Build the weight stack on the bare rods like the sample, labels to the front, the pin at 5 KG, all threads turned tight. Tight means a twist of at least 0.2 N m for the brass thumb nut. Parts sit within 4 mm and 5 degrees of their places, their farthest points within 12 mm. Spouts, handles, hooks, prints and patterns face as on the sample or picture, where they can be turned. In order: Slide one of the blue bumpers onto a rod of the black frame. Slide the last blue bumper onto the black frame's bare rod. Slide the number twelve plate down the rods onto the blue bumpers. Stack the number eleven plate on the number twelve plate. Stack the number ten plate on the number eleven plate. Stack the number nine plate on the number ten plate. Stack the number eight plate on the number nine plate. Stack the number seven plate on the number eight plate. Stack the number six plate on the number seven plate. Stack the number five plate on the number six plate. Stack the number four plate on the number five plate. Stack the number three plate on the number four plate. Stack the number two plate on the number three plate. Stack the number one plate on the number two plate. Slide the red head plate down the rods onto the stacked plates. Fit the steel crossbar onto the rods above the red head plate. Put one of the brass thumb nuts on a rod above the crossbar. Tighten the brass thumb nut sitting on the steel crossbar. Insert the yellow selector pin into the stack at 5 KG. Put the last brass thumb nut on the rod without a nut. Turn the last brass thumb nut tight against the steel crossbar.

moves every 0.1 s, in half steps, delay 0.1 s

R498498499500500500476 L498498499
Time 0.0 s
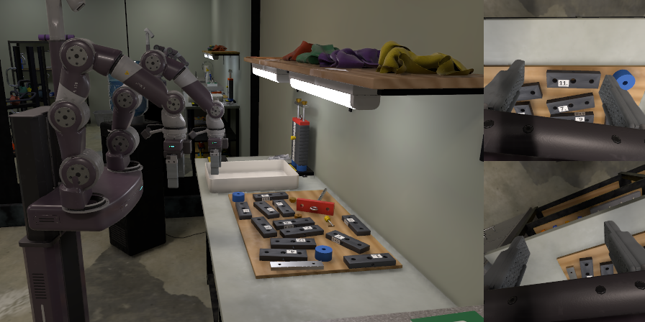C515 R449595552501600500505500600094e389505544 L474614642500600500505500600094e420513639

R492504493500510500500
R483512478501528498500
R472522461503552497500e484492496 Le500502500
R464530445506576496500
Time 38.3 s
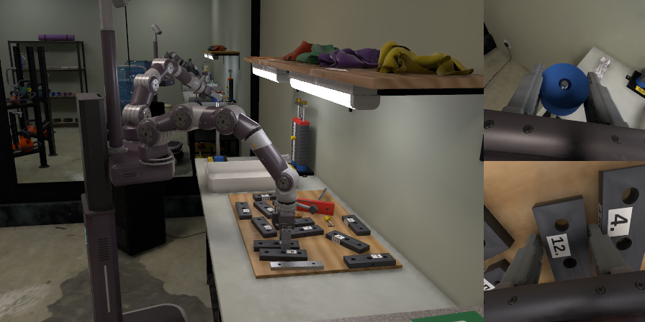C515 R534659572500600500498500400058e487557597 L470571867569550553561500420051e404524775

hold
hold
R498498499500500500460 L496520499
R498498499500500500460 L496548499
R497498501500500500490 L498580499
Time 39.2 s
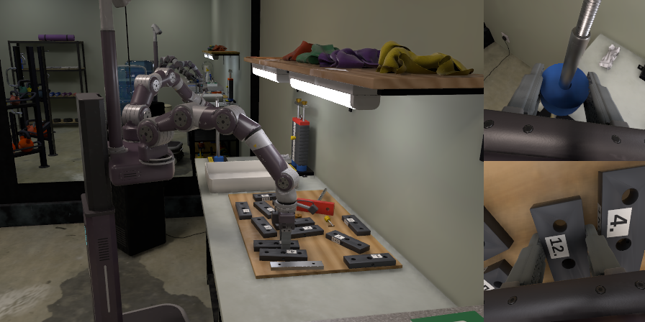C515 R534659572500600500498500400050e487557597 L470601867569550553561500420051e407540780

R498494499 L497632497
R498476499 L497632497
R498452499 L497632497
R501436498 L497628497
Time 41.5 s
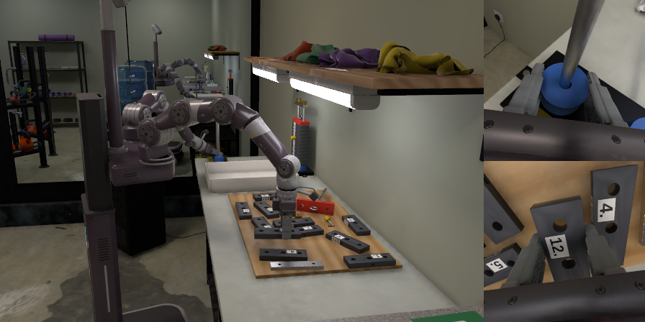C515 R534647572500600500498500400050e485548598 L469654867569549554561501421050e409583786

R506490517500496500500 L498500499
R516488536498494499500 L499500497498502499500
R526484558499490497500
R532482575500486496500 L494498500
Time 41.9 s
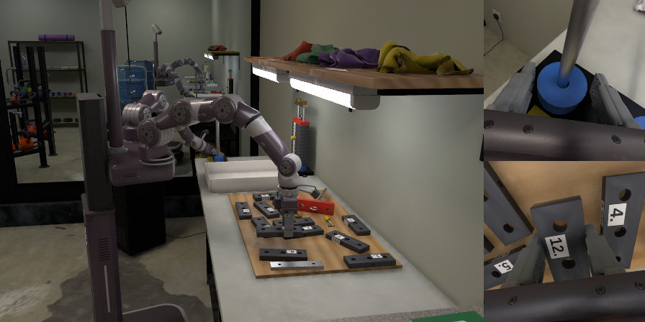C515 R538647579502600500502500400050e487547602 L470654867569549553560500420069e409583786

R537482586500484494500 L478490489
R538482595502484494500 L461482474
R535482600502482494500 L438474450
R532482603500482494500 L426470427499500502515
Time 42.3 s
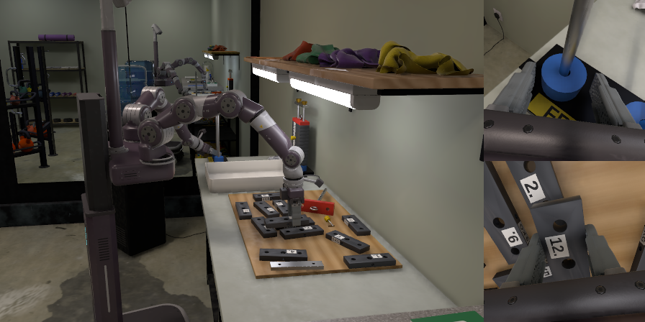C515 R547645599507600501515500401050e490545613 L462651861569549553561500421069e405575783

R529480606500482494500 L439468405494500504500
R526478607503482493500 L467466388486500509500
R519480609503482493500 L503456385474500516500
R515482609502482494500 L526446386468500520500
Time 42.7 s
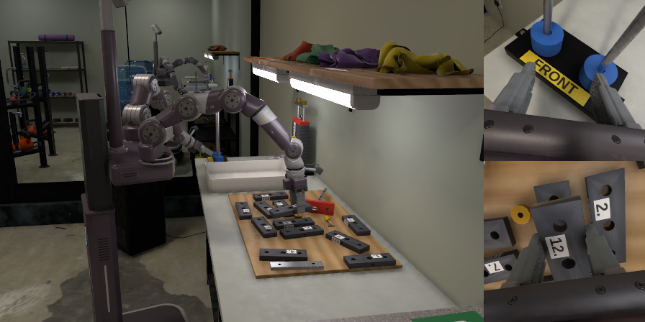C515 R552642622513599503528500404050e491542625 L456643839565558549562497421081e402556771

R510480611502482494500 L535444385469500524500
R503480611504482495500 L533448380472498528500
R497478611505482493500 L528454376477496532500
R493478609503482493500 L525462372483496532500
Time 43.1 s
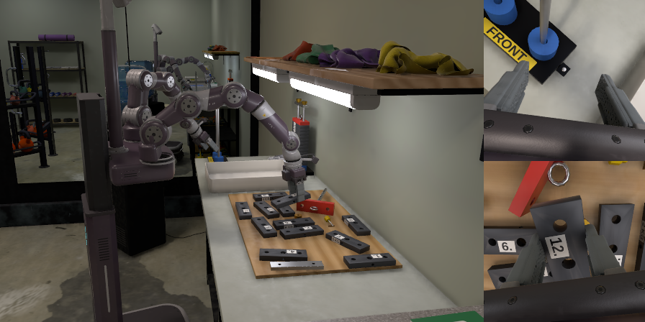C515 R554640646518598508540500408050e489540638 L463633814551578537565493424084e409534758

R489478610502482494500 L523466371491496533500
R484478610504482495500 L522468373500494532500
R480478610506482496500 L525466377510494528500
R476478609504482495500 L529466378521494523500
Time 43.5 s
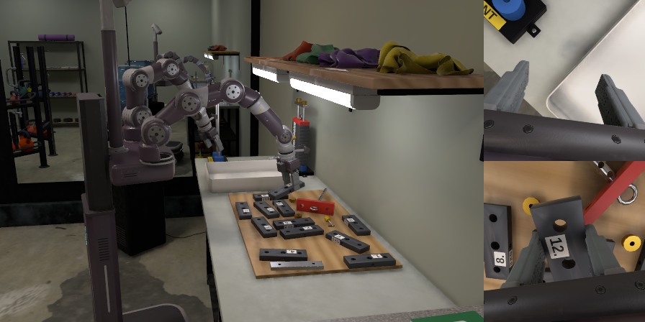C515 R551637670521597513552501414050e486537649 L469626788531587538568508427084e414522741

R470478609504482495500 L538466382531494514500
R464478606505484493500 L549466388539496505500
R460478605506482496500 L560468393542498491500
R457476603506482496500 L567472391542500480500
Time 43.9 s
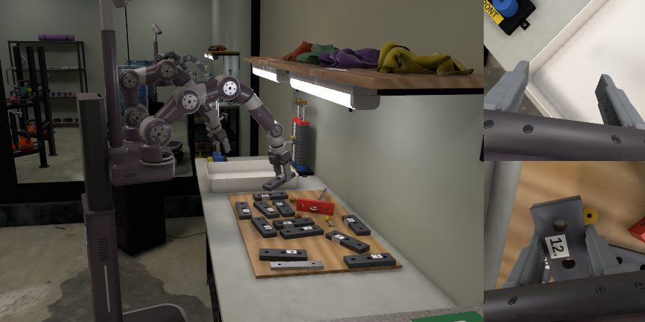C515 R544634693523595520562501422050e481535660 L480619764525575561570530435084e418526723

R451478601506482496500 L570478388540502469500
R446478597506482496500 L571484386538504459500
R443476594506484496500 L566496382533506451500
R443476589506484496500 L559510379528508446500
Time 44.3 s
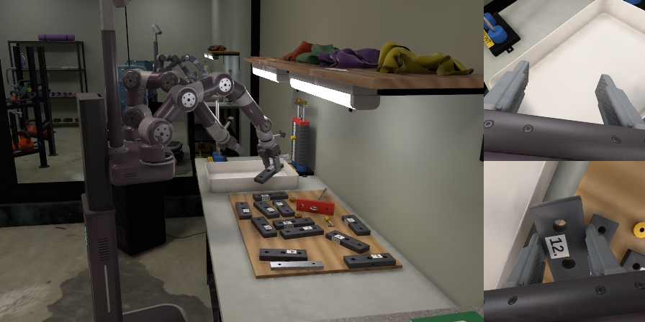C515 R533631714524593527572502430050e474533669 L495617741541547578577527443084e425539708

R444478581505484498500 L550526380522510444500
R448480572505486498500 L544540388518512445500
R459484555503490497500 L549546427512512453500
R470486538503492499500 L554544472508510464500
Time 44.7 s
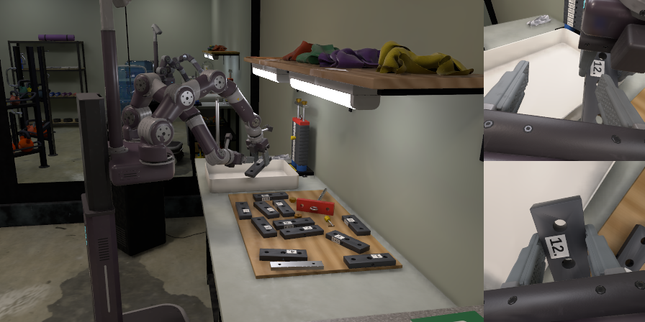C515 R522628729523592533578502438050e468532676 L506624720557517580581506441084e433562694

R484488519 L546532510504506480500
L533518526
L516506519
R496492499
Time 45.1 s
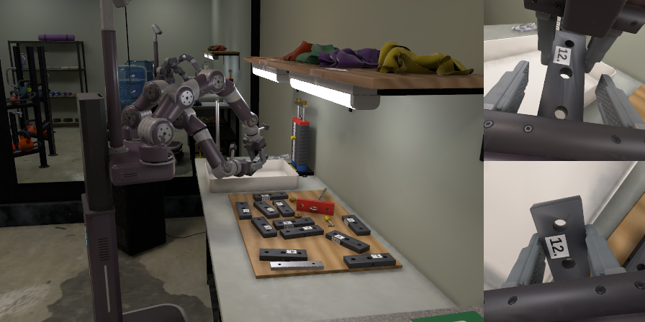C515 R521628732522591534579503439050e467531676 L514629724560511579580501440084e437571695

R496492499498500499500
hold
L497498501
hold
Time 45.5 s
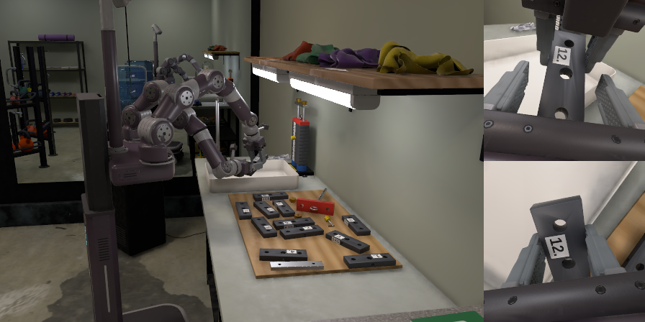C515 R521628732523591533579502439050e467531677 L514629723560511579579501439084e437571695

hold
L500498500498502499482
L502498501498502499460
L502500501498502499460
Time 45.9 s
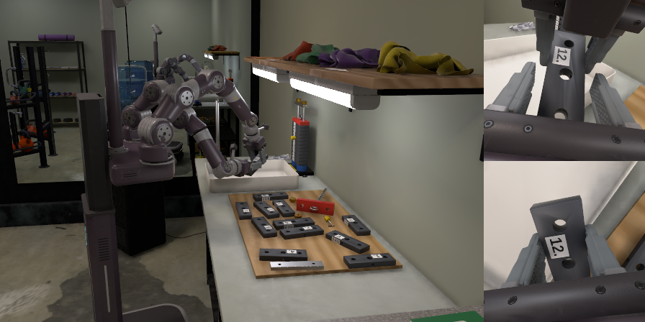C515 R521628732523592533579502439050e467531677 L514629724561511578579500439054e437571696

L500500500500500500490
L497498501500500500490
L498498499500500500490
hold
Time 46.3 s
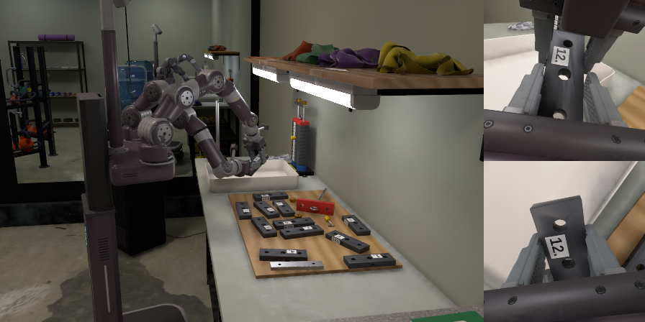C515 R521628732523591533579502439050e467532677 L515629724561511578579500438050e437571696

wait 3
L497498501
hold
hold
R496496499500500500520
hold
hold
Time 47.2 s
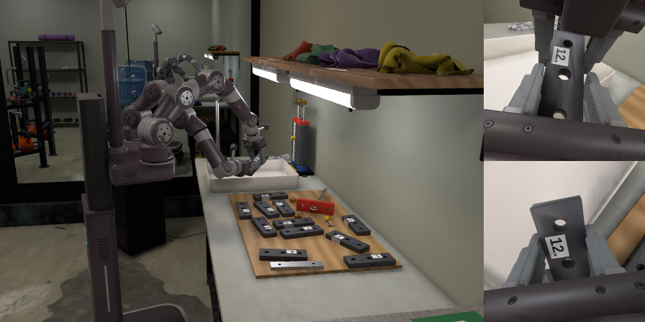C515 R521628732523591534579502439070e467531677 L514630724561512578579500438050e437571696

hold
hold
hold
R496486499
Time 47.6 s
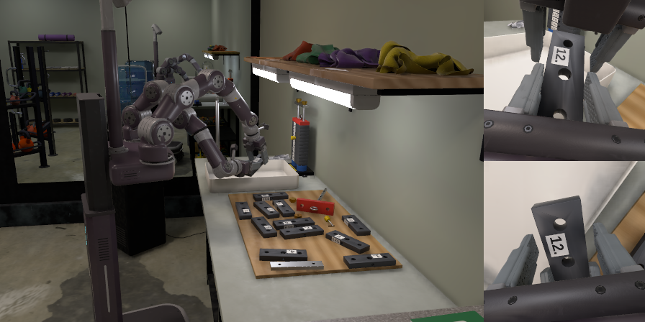C515 R521628732523591533579502439070e467531677 L515630724561513578579500438050e437571696

R496466499 L496492500
R496442490497492497500 L487488499501500498500
R493424474490476492500 L474482500500496500500
R490428455482452486500 L461472521499490502500
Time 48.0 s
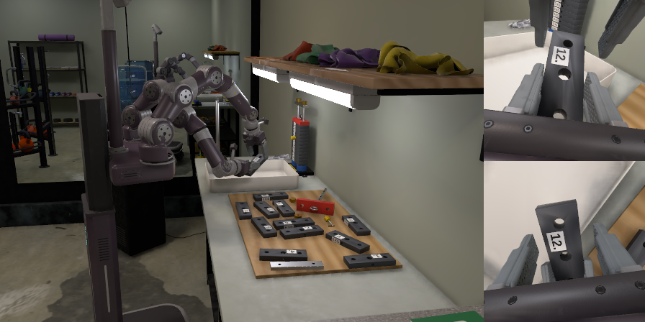C515 R521617729523592533584498445070e464524673 L512629724560514579579500439050e436569696

R489456435473428481500 L448460559498484506500
R488482422467412476500 L440446590495478507500
R487496419467406476500 L434440605495474507500
R485504419467406480500 L431440608495472507500
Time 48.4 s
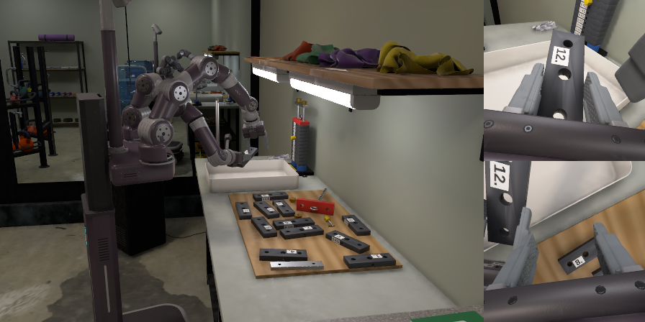C515 R519611714522594526597477503070e461517665 L501620740548521585587502450050e431555704

R483508418466406482500e500496485 L428440605495472507500e476428551
R481510417467404485500e499498487 L429438603493474508500e476424549
R481512419471402486500e500498485 L428434600491474505500e469428550
R479516418472402489500 L429432599491474505500
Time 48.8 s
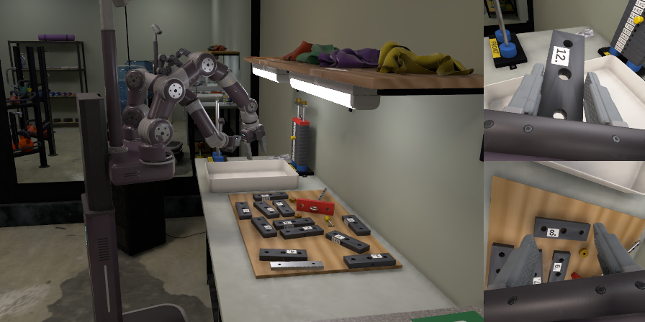C515 R516614698519597518567474570070e460514659 L486608762530530590594505467050e424539714

R478518420473402492500 L429432597491476505500
R477520422474402494500 L430430595492476503500
R477524422476402495500 L430428595493476502500
R475528421477402497500 L434424594491478501500
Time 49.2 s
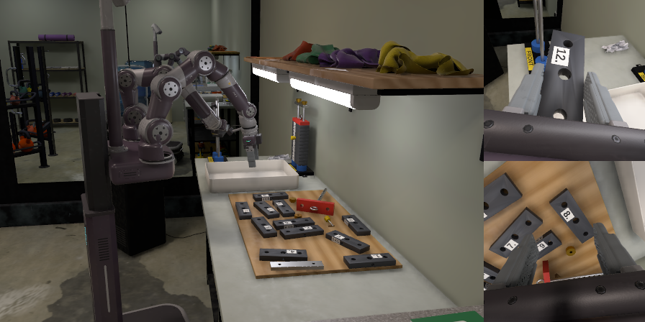C515 R512618681514598511502488599070e460513653 L472595782514538591598506482050e413527723

R475530423479400498500 L436422591492478499500
R475532423480400501500 L438420591494478498500
R474534425484400502500 L440418590494480498500
R475538428486400503500 L445416590494482498500
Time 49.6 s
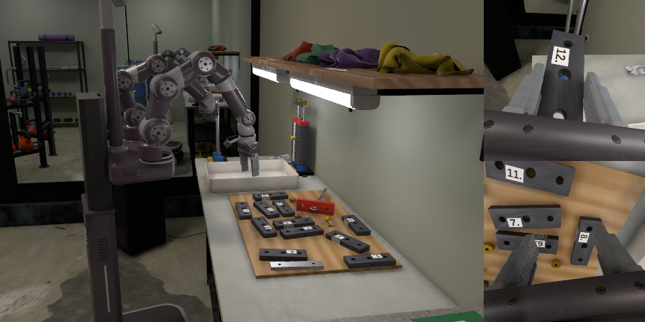C515 R508625666508599506434501575070e462514648 L459581802501546589600504496050e405517728

R473544427487398506500 L447414591495482496500
R472550429489400506500 L450414588498482495500
R473558433493404506500 L457416582500484496500
R478566446494424504500 L465426566500488496500
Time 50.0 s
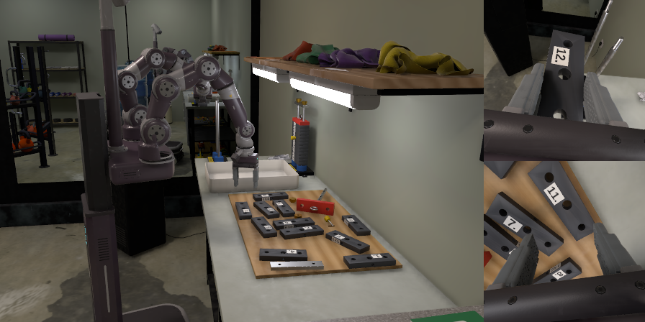C515 R503636651502600502401501512070e467519643 L448565821492550586600502509050e401511733

R485574466497454503500 L475444546501492496500
R491568484497480501500 L485464526
R495556491 L494480510
R497536497
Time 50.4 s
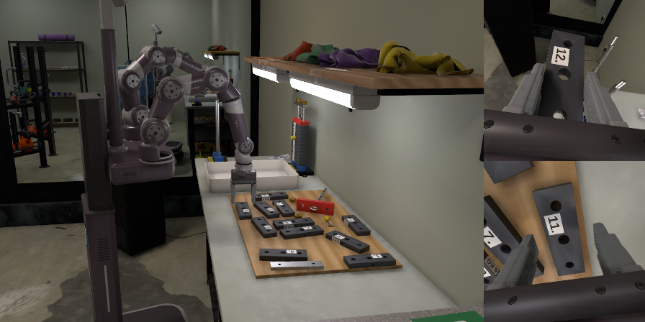C515 R501651647500600500400500490070e475529642 L445558828489551585599500512050e401509735

R497516497
hold
Le516454513
Le516454513
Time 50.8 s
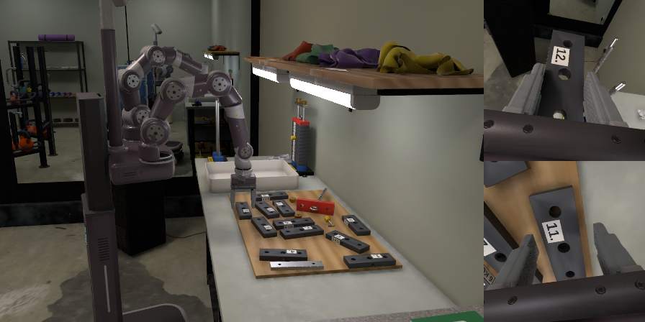C515 R501653647500600500400500490070e476531642 L445558828490551585599500512050e401509735

Le516454513
Le516454513
hold
R499498497
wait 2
R504512501500498500500 L513492510
R507526505502496501500 L532494528
R507530505 L556498548
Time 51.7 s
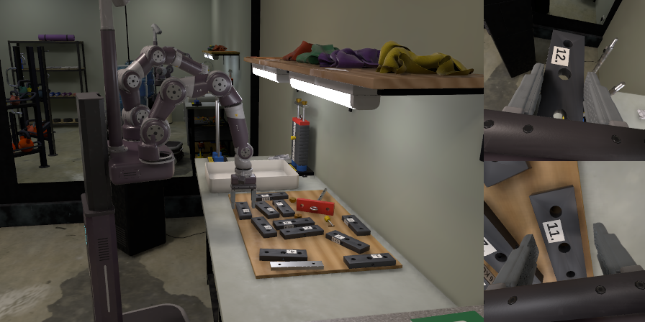C515 R502654647500600500401500489070e478534643 L447558830489551585599500512050e404510738

R502526501 L574500564503498499500
R499514497 L580498570
R497504497 L576500564
L551510544
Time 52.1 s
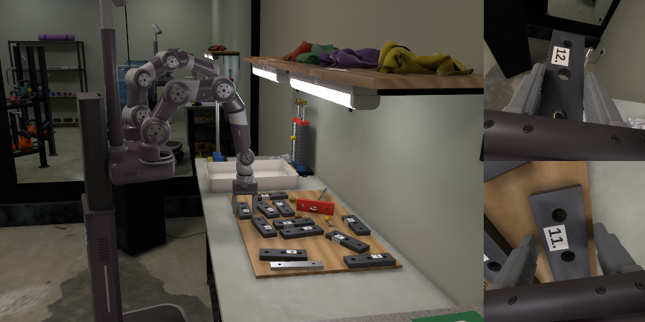C515 R503659648500600500401500489070e480537643 L462559845488551585599500514050e419519752

L530524523
L510530506
L501528498
L498514495
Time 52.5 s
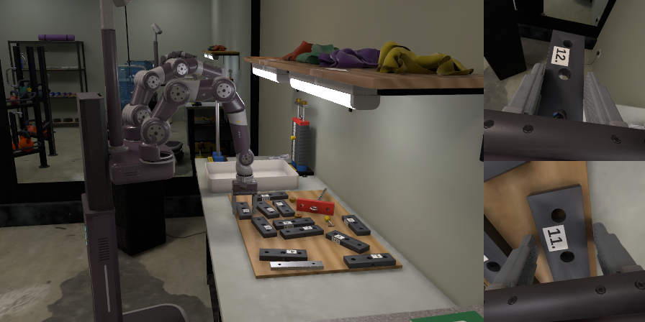C515 R502659648500600501401500489070e479537643 L468566851489551586599499513050e424524756

hold
L500494496
L498494495504500500500
R499498497 L498492495
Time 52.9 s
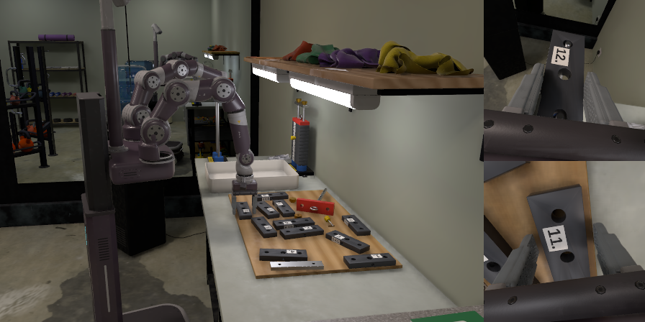C515 R502659648500600501401500489070e480537643 L468568851489551585599499513050e424525756

hold
hold
hold
L498492493
L498490493
